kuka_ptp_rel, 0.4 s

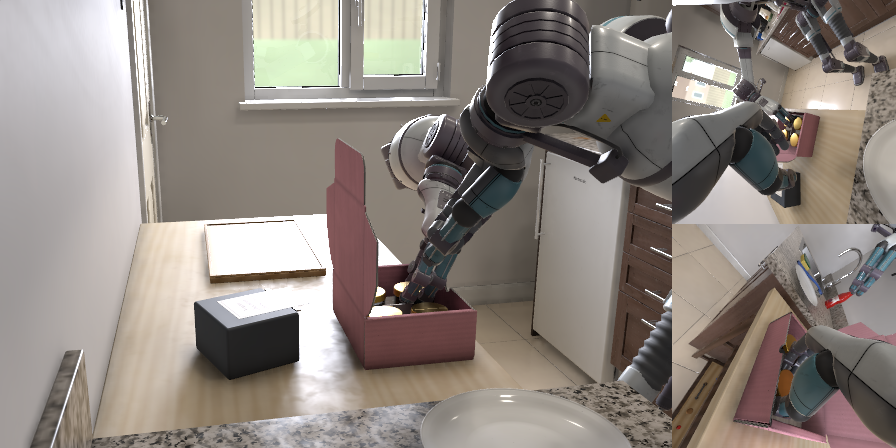R joints 87 35 -67 119 44 -71 0, 681 25 57, 37 -17 -91, 37 93 -2, 47, tips 21 24 153, 30 91 155, 5 92 154. L joints 101 49 -53 72 119 -98 -117, 806 311 226, 38 -37 -85, 70 71 0, 36, tips 22 -30 153, 30 -86 154, 6 -87 154. Torso joints 428. Base. Camera 1194 947 445, -36 -89 -26, -93 38 0

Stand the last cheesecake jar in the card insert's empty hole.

R: PTP_REL {A1 0.06, A2 0.02, A3 0.07, A4 0.02, A5 0.12, A6 -0.04, A7 -0.02}
R: GRIP(47.0)
R: SET_thumb({thumb_x 1.0, thumb_y -14.3, thumb_z 2.1})
R: SET_index({index_x 0.3, index_y 9.0, index_z 1.3})
R: SET_middle({middle_x -0.3, middle_y 6.5, middle_z 1.7})
L: PTP_REL {A1 0.84, A2 -1.04, A3 0.24, A4 0.30, A5 -0.42, A6 -1.30, A7 -1.92}
L: GRIP(36.4)
